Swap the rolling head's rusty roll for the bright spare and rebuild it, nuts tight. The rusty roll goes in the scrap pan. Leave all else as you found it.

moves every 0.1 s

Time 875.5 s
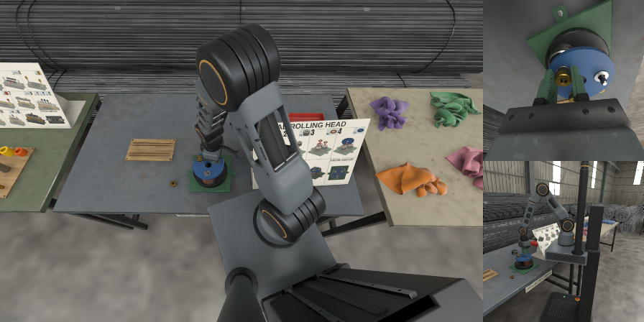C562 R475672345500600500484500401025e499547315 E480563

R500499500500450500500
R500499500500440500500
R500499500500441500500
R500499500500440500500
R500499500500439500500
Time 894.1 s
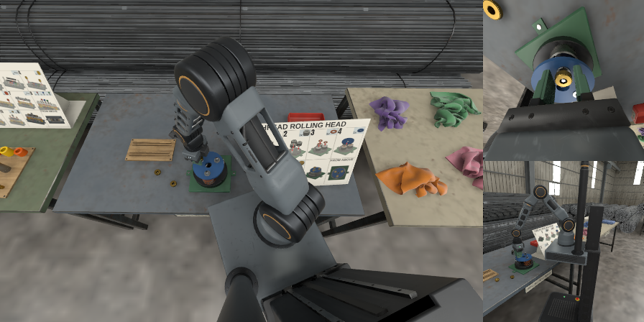C562 R458673345500600500531500595034e491551314 E480563

R500499500500560499500
R500500500500560499500
R500500500500561500500
R500500500500561500500
R500500500500561500500
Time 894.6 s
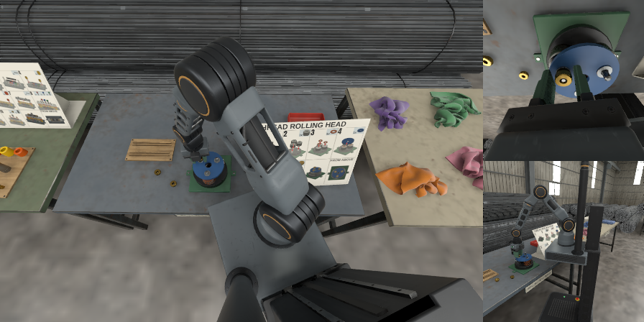C562 R458673345500600500600500503034e491551314 E480563

R500500500500561500500
R501500500500560500500
R501500500500561500500
R500500500500556500466
R500500500500536500500
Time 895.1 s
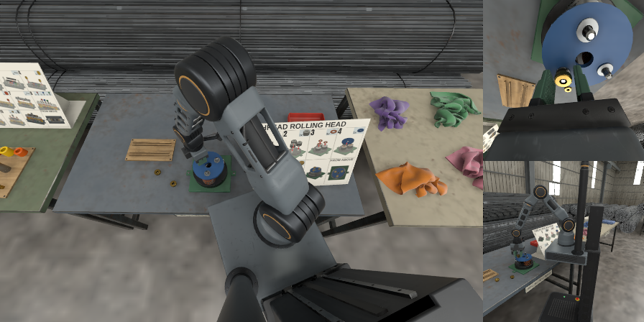C562 R458673345500600500548500412034e491551314 E480563

hold
R500500500500502500500
hold
hold
R500500500500495500500
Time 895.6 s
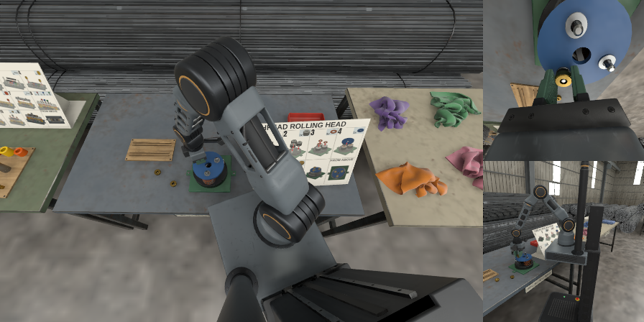C562 R458673345500600500537500407026e491551314 E480563

R500499500500475500500
R500499500500453500500
R500499500500442500500
R500499500500440500500
R500499500500439500500
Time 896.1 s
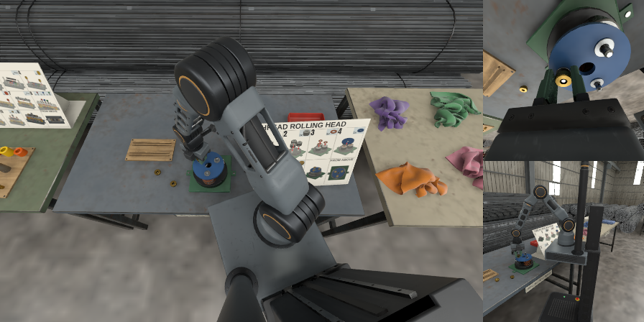C562 R458673345500600500592500462026e491551314 E480563

R500499499500439500500
R500499499500439500500
R500499499500440501500
R501499499499439501500
R501499500499440500500
